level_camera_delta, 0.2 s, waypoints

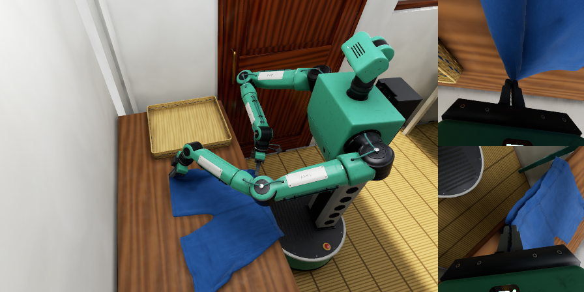R 203 1089 786, -11 85 -51, -15 -52 -84, 4. L -225 1053 750, -55 83 -4, 9 1 -100, 4. Base. Camera 1944, 1 75 67, 100 -1 0

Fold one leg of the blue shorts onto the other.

R504476489505494500502 L505457481502498497502 B500500500
